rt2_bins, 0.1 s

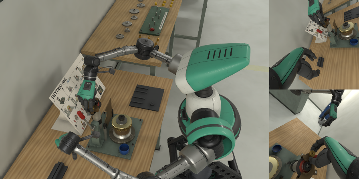R 552 -64 311, 0 -1 -100, 21 98 -1, 24, tips 15 27 124, 23 67 125, 6 67 125, -10 41 63, -22 40 56. L 601 203 312, 0 0 -100, -43 90 0, 40, tips 15 -20 125, 24 -74 126, 7 -75 125, -10 -40 66, -21 -39 60. Base. Camera 351 922 1321, 0 -74 -67, -100 0 1

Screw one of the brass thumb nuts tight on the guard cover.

0 129 128 127 128 128 169 208 128 128 128 128 127 128 128 127 128 128 128 128 128 128 128 128 128 128 128 128 128 149 128 128 128 128 128 128 128 128 128 128 128 128 128 128 128 128 128 128
